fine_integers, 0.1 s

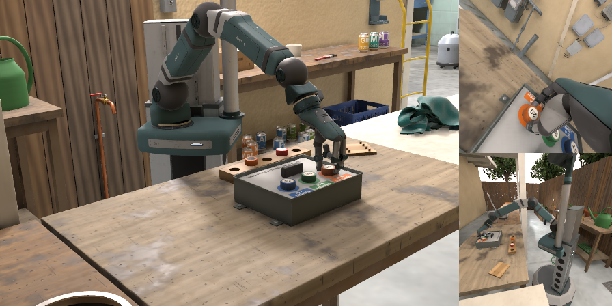R 515 526 75, 1 -1 -100, 65 76 0, 15, tips 7 26 124, 17 68 125, 7 45 69. Base. Camera 1771 571 511, -93 -21 -30, -21 98 -3
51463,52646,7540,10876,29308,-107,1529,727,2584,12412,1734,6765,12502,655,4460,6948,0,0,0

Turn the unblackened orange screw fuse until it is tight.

51580,52471,7569,10960,29306,-104,94,1827,2983,12312,1534,6365,12402,654,4460,6872,1,0,-1
